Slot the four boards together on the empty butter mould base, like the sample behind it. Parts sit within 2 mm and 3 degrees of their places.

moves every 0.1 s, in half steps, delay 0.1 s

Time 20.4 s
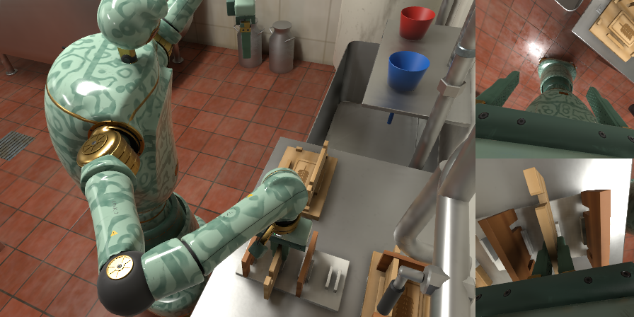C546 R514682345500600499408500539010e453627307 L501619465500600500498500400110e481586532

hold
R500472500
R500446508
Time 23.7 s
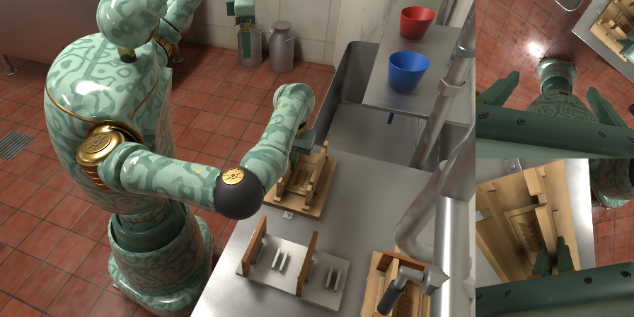C546 R526680409500600499408500540010e494624345 L501619465500600500498500400110e481586532

R498502500500500500526
hold
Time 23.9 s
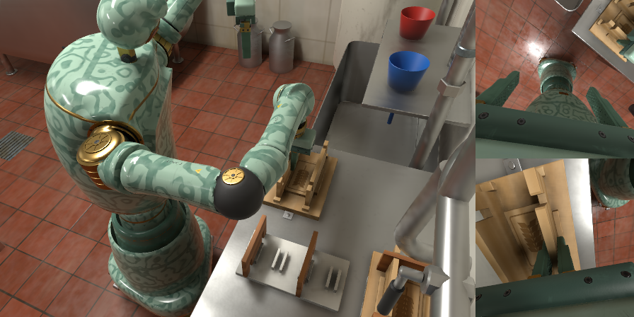C546 R526680409500600499408500540017e494624345 L501619465500600500498500400110e481586532

hold
hold
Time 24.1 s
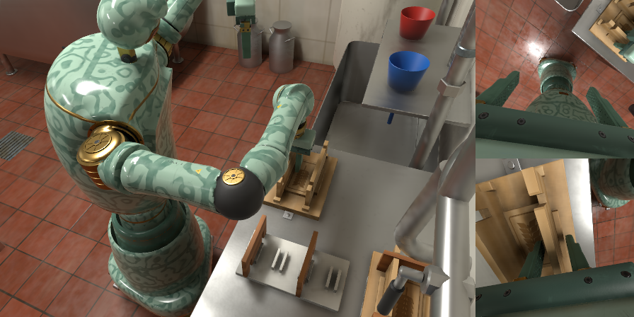C546 R526681409500600499408500540036e494624345 L501619465500600500498500400110e481586532

hold
hold
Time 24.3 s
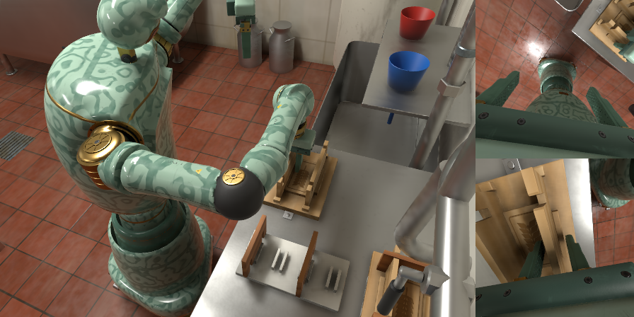C546 R526681409500600499408500540036e494624345 L501619465500600500498500400110e481586532

hold
hold
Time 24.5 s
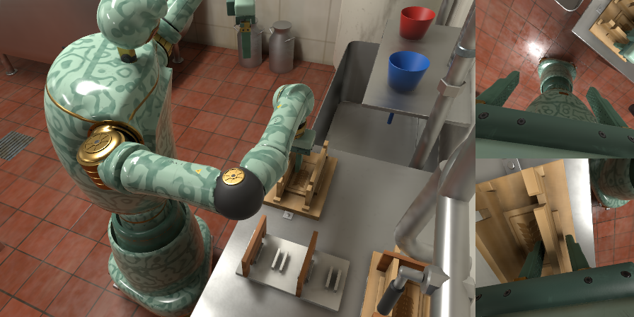C546 R526681409500600499408500540036e494624345 L501619465500600500498500400110e481586532

R498472500
R500444498
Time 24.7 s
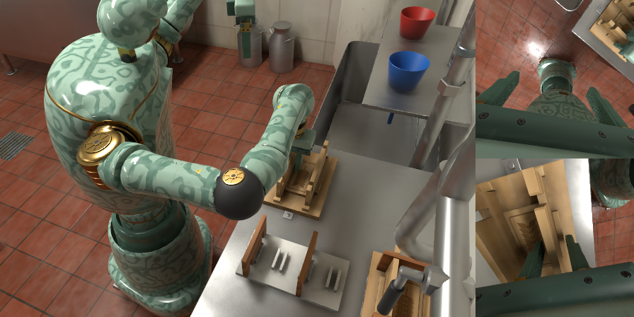C546 R526680409500600499408500540036e494624345 L501619465500600500498500400110e481586532

R499422488
R499416472
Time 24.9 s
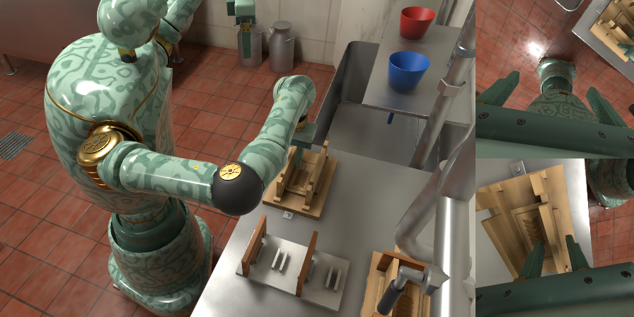C546 R526673408500600499408500540036e493621345 L501619465500600500498500400110e481586532

R501434440
R502462412
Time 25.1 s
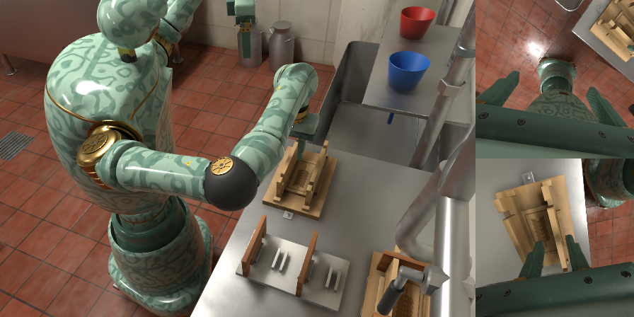C546 R526663402500600500408500540036e489614341 L501619466500600500498500400110e481586532

R503486398
R503496396
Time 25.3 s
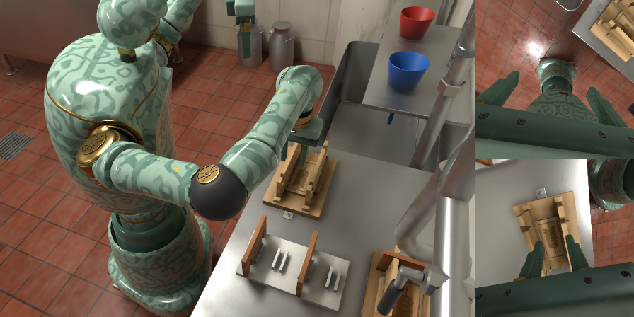C546 R527661391500600500408500540036e484613333 L501619465500600500498500400110e481586532

R503498396
R503498396498500500500
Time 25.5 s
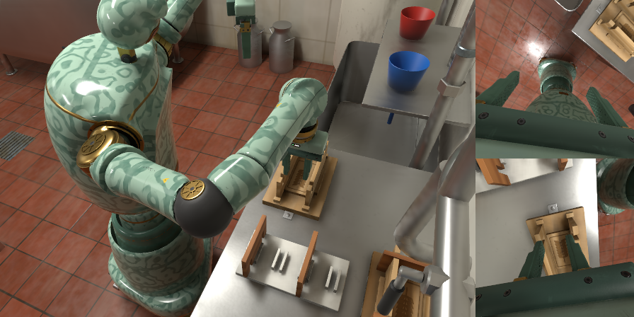C546 R527661383500600500408500540036e481613330 L501619465500600500498500400110e481586532

R503500394
R503500394
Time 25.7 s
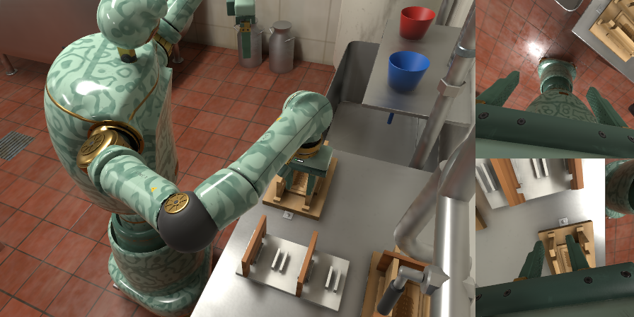C546 R527661368500600500408500539036e473614322 L501619465500600500498500400110e481586532

R503500394
R503502398
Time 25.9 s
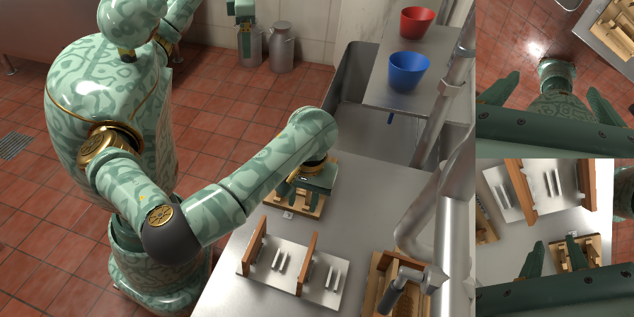C546 R527661360500600500408500539036e470615319 L501619465500600500498500400110e481586532

R502510408
R502518418
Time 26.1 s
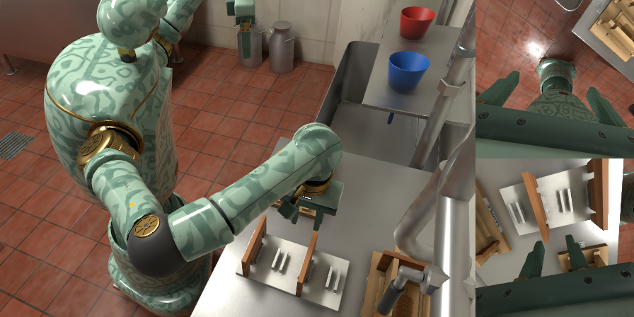C546 R527662346500600500408500539036e464616314 L501619465500600500498500400110e481586532

R502524446
R501524476
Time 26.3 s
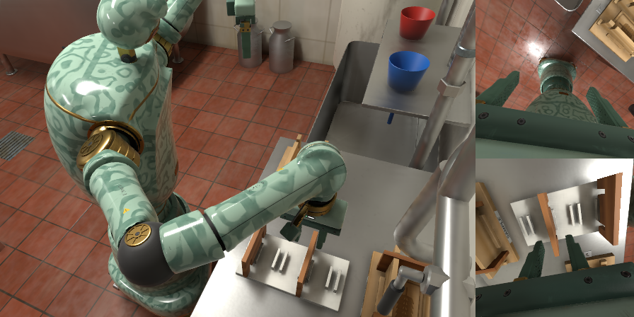C546 R527665340500600500408500539036e462618313 L501619465500600500498500400110e481586532

R500516494
R500506500
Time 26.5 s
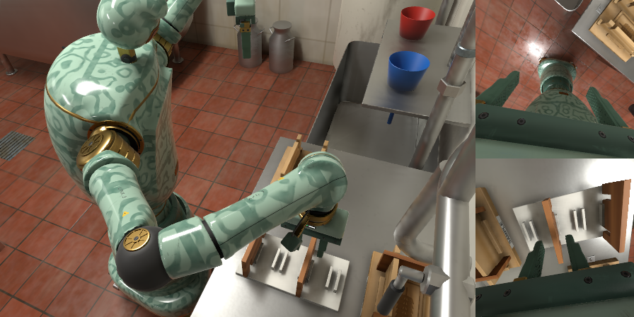C546 R528667339500600499408500539036e461619312 L501619465500600500498500400110e481586532

hold
hold
R500520500
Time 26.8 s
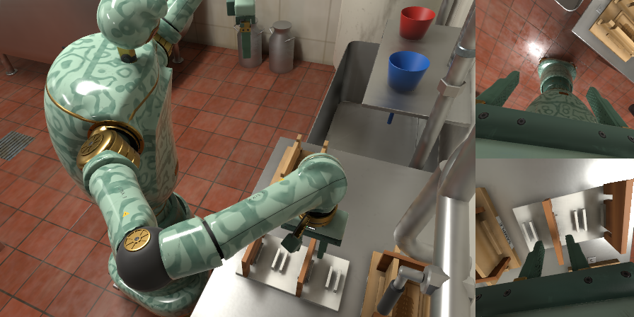C546 R528667339500600499408500539036e461619312 L501619465500600500498500400110e481586532

R500542500
R500556500
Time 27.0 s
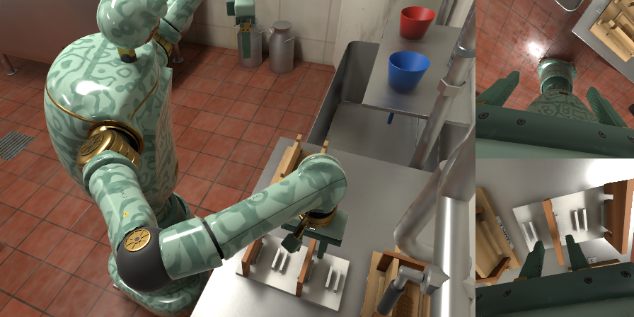C546 R528669339500600499408500539036e461620312 L501619465500600500498500400110e481586532

R500556500
R498542500
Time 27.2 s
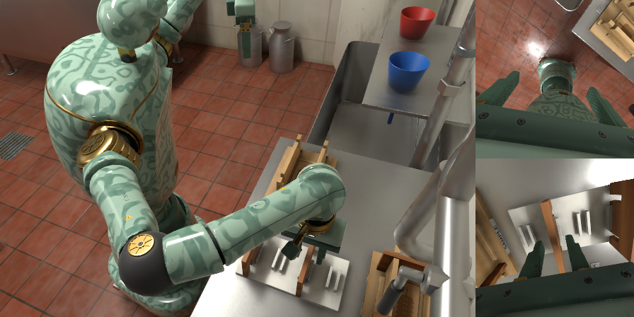C546 R528677339499600499408500539036e462624311 L501619465500600500498500400110e481586532

R498526500
hold
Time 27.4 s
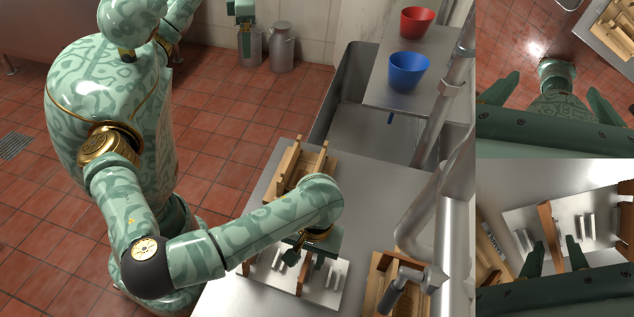C546 R528681339499600499408500540036e462625311 L501619465500600500498500400110e481586532

R500502500
hold
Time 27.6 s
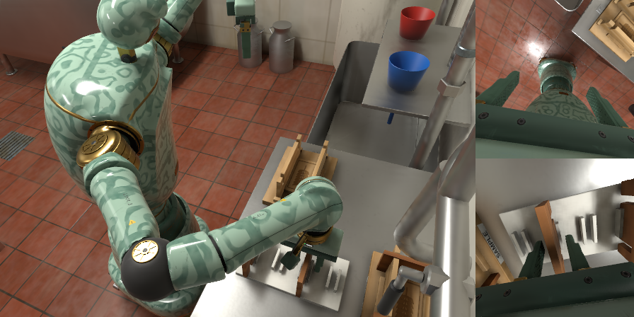C546 R528682339500600499408500539036e462625311 L501619465500600500498500400110e481586532

R498498500500500500464
hold
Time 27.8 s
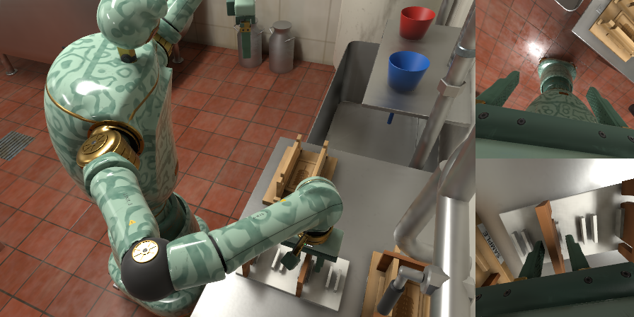C546 R528682339500600499408500540036e462625311 L501619465500600500498500400110e481586532

hold
hold
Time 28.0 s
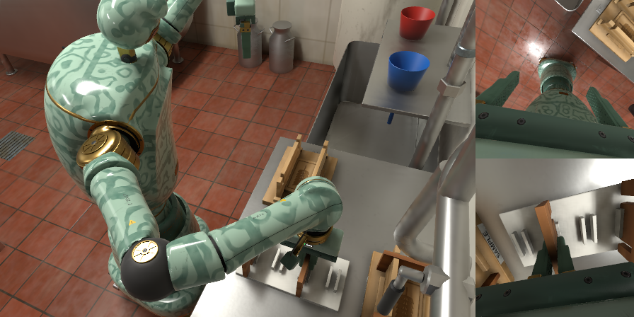C546 R528682339500600499408500539010e461625311 L501619465500600500498500400110e481586532

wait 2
R500472500
R500444502500496500500
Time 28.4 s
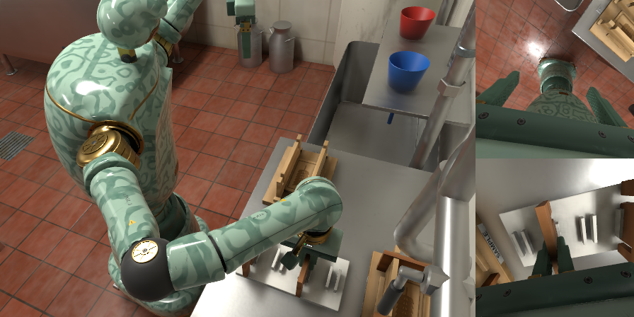C546 R528681339499600499408500539010e461624311 L501619465500600500498500400110e481586532

R501424512498484498500
R501420524498470500500
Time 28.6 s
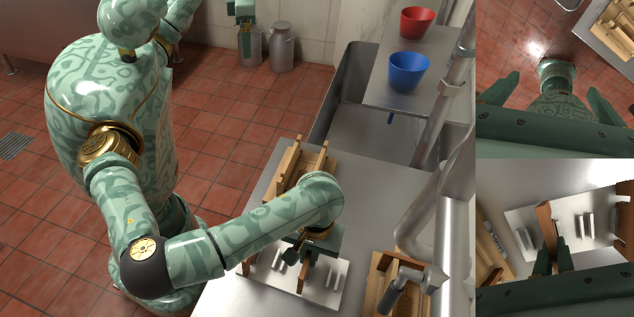C546 R528674339500600499407500537010e462621312 L501619465500600500498500400110e481586532

R504426540500464500500
R507438556500462500500
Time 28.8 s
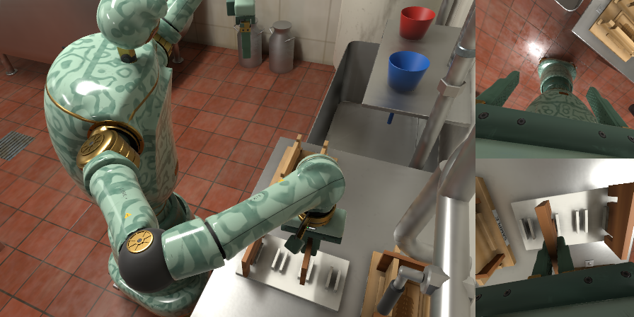C546 R528665342500600499403501525010e463617314 L501619465500600500498500400110e481586532

R509452568500462500500
R511462576500462500500
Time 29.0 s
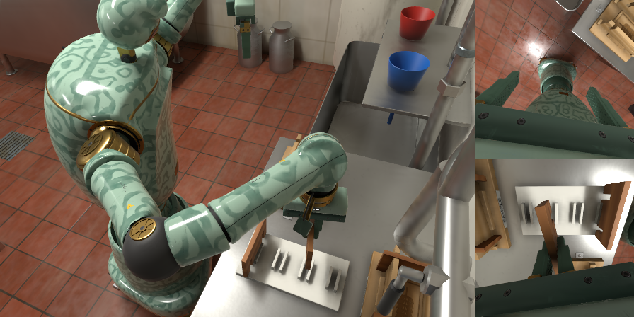C546 R529659349501600498401501511010e467613317 L501619465500600500498500400110e481586532

R512472580500462500500
R510480584500462500500
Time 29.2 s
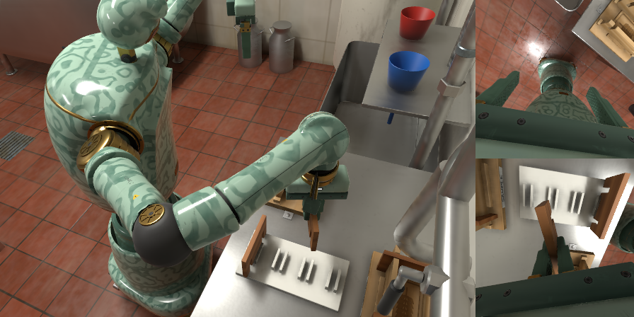C546 R531656357501600498400501496010e471611321 L501619465500600500498500400110e481586532

R510486586500462500500
R512490586502462500500
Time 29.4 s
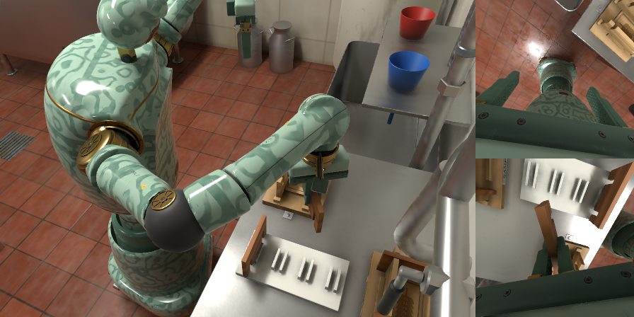C546 R532654366501600498402501482010e476609326 L501619465500600500498500400110e481586532

R512494584502464500500
R512498586500464500500
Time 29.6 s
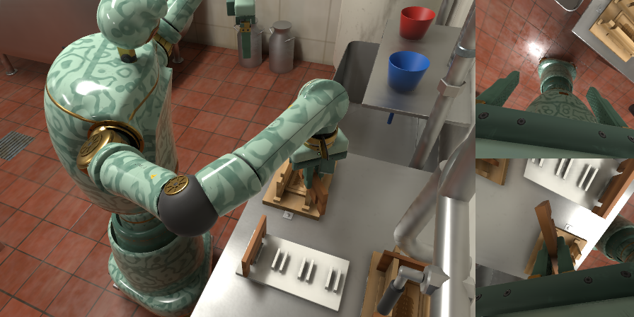C546 R534653375501600499405500468010e480607331 L501619465500600500498500400110e481586532

R512500586500462500500
R512500586500462500500
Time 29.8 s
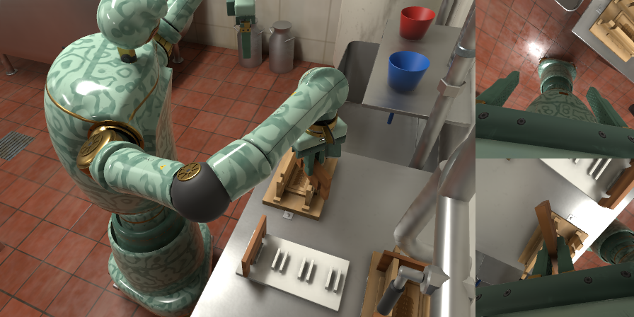C546 R535653382501600499409500459010e482607334 L501619465500600500498500400110e481586532

R512500586502462500500
R510500586502462500500
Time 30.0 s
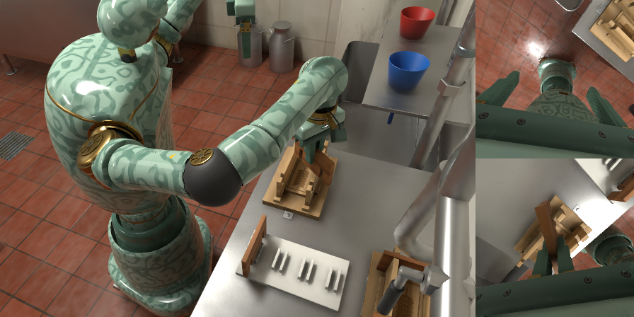C546 R537653394501600499418500443010e488606344 L501619465500600500498500400110e481586532

R510502586500462498500
R512504584500462498500
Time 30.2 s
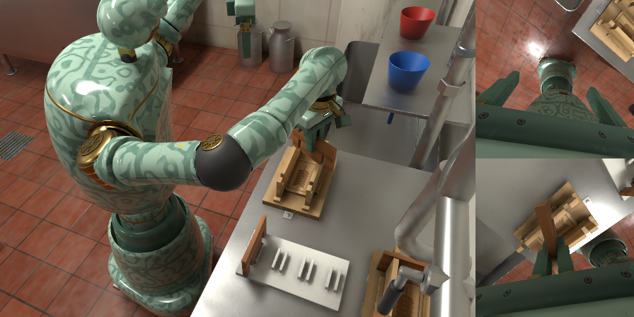C546 R538653403500600499427500432010e492605352 L501619465500600500498500400110e481586532

R512508584500462500500
R512512578502464500500
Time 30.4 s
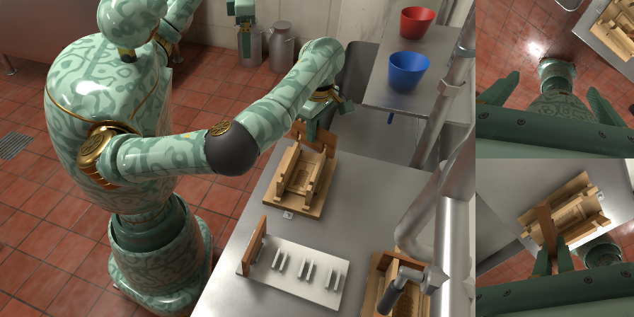C546 R540654412501600499438500422010e494605360 L501619465500600500498500400110e481586532

R506520550502464498500
R501526518500464498500
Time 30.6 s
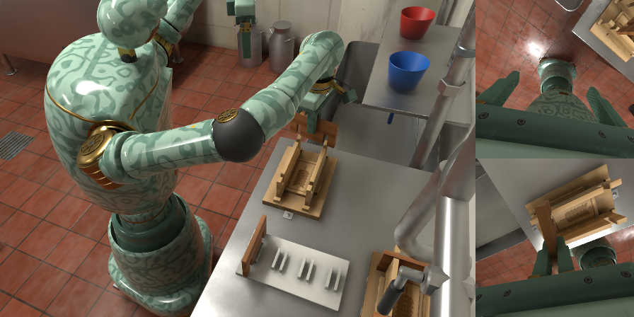C546 R542656420501600500449500414010e496606365 L501619466500600500498500400110e481586532

R500516500500478500500
hold
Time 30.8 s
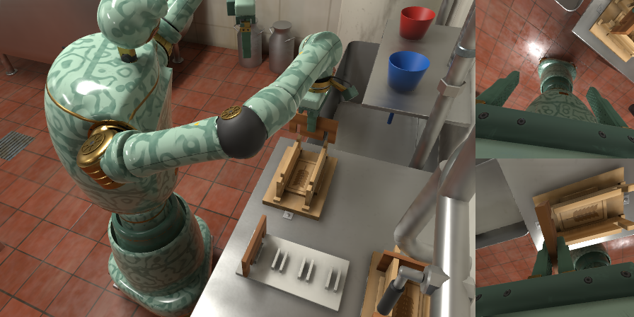C546 R542658421502600499458500409010e496607365 L501619466500600500498500400110e481586532

R498500500
hold
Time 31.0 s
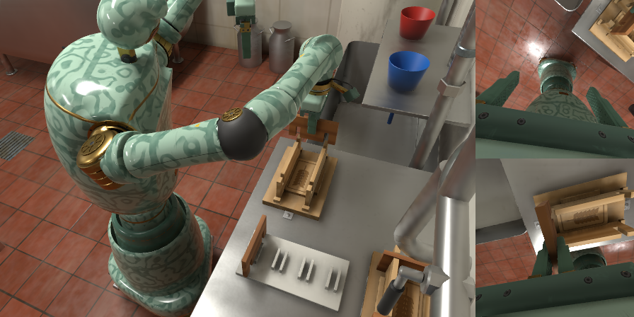C546 R542659421501600500461500408010e497607365 L501619465500600500498500400110e481586532

R498500498
R498508496
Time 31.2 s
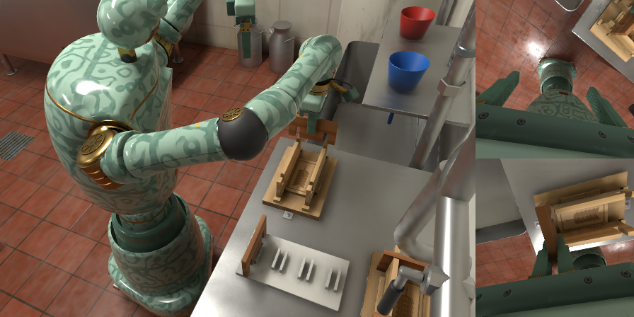C546 R542659421501600500461500408010e497608365 L501619466500600500498500400110e481586532

R498520496
R498528496
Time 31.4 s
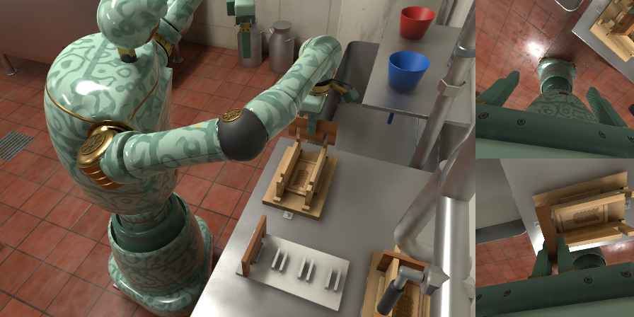C546 R541661421501600500461500408010e497609364 L501619465500600500498500400110e481586532

R498532498
R498536500
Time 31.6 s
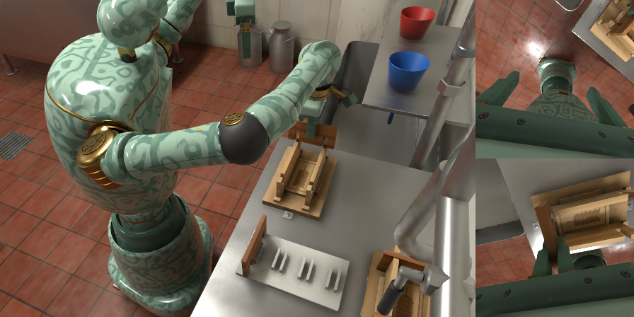C546 R541664420501600500461500408010e497611363 L501619465500600500498500400110e481586532

R498538500
R500536500
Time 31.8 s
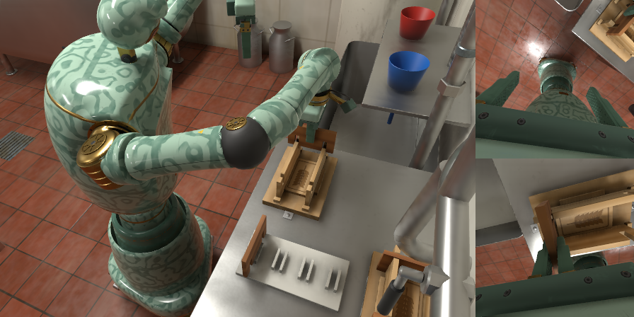C546 R541668420501600500461500408010e498613363 L501619465500600500498500400110e481586532

R500532500
R498534500
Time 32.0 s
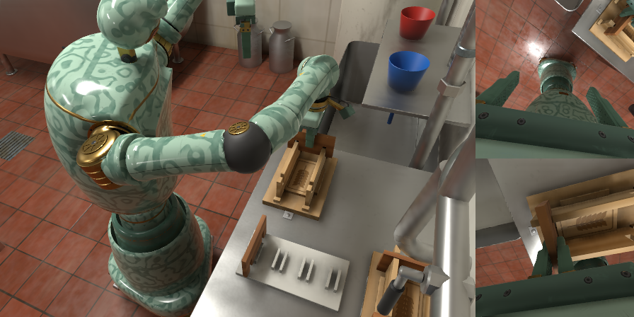C546 R541672420501600500461500408010e499615362 L501619465500600500498500400110e481586532

R498538500
R498532500
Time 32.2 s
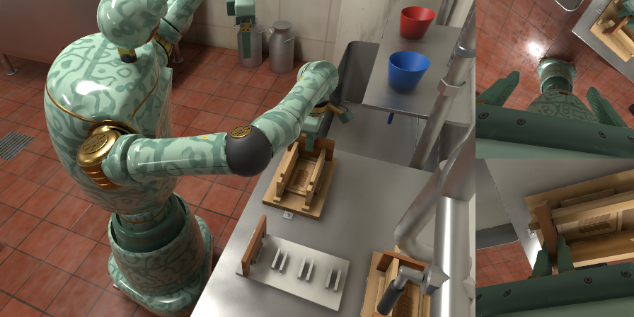C546 R541676420501600500461500408010e499618362 L501619465500600500498500400110e481586532

R498524500
hold
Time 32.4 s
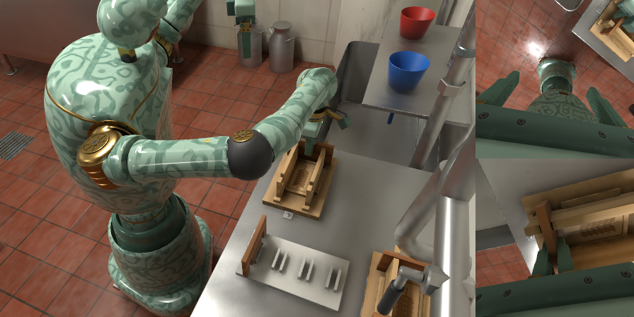C546 R541680420501600500461500408010e499619362 L501619465500600500498500400110e481586532

R500504500
hold
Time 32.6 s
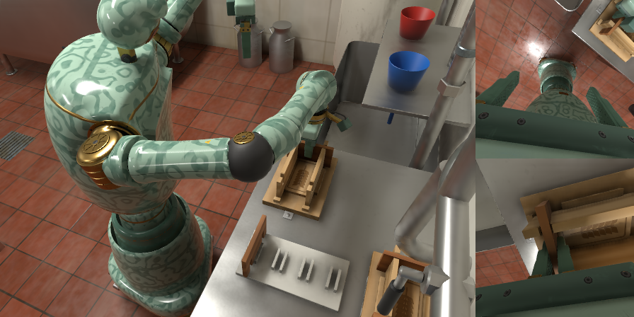C546 R541680420501600500461500408010e499619362 L501619465500600500498500400110e481586532

hold
R500504500500500500526
